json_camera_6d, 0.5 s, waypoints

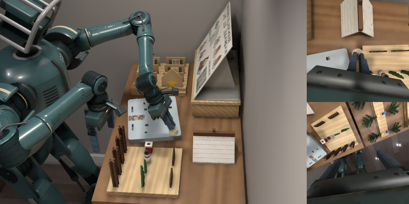R -159 110 1382, 6 80 60, -31 59 -75, 110. L 71 92 1687, 47 79 40, -35 58 -74, 9. Base. Camera 1202, -6 -80 -60
{"right": {"position": [-0.159, 0.110, 1.382], "rotation": [0.949, 0.141, -0.283, -0.310, 0.587, -0.748], "gripper": 0.110}, "left": {"position": [0.071, 0.092, 1.687], "rotation": [0.813, -0.203, -0.546, -0.348, 0.581, -0.735], "gripper": 0.009}, "base": [0.000, 0.000, 0.000]}

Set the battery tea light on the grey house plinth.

{"right": {"position": [-0.159, 0.110, 1.382], "rotation": [0.949, 0.140, -0.283, -0.310, 0.587, -0.748], "gripper": 0.110}, "left": {"position": [0.016, 0.026, 1.823], "rotation": [0.817, -0.199, -0.541, -0.348, 0.577, -0.739], "gripper": 0.007}, "base": [0.000, 0.000, 0.000]}
